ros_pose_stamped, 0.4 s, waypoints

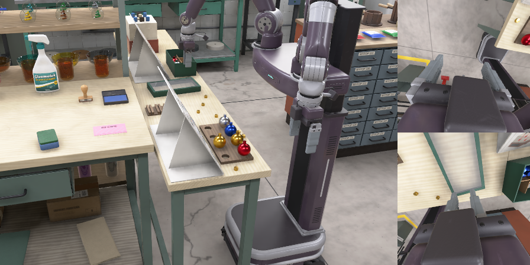R 351 -459 135, 0 -2 -100, 0 -100 2, 30. L 239 498 226, 0 0 -100, 0 -100 0, 94. Base. Camera 834 1431 841, -24 -84 -49, -96 27 2
right_pose: {position: {x: 0.3507, y: -0.4585, z: 0.1354}, orientation: {x: 1.000, y: -0.002, z: 0.000, w: 0.008}}
right_gripper: {position: 0.0303}
left_pose: {position: {x: 0.2390, y: 0.4983, z: 0.2256}, orientation: {x: -1.000, y: 0.000, z: 0.001, w: 0.000}}
left_gripper: {position: 0.0940}
base: {forward: 0.0000, left: 0.0000, turn_left: 0.000}

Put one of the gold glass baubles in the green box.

right_pose: {position: {x: 0.3566, y: -0.3021, z: 0.1252}, orientation: {x: 1.000, y: -0.002, z: 0.000, w: 0.003}}
left_pose: {position: {x: 0.2391, y: 0.4989, z: 0.2253}, orientation: {x: -1.000, y: 0.000, z: 0.001, w: 0.000}}
base: {forward: 0.0000, left: -0.0002, turn_left: 0.000}
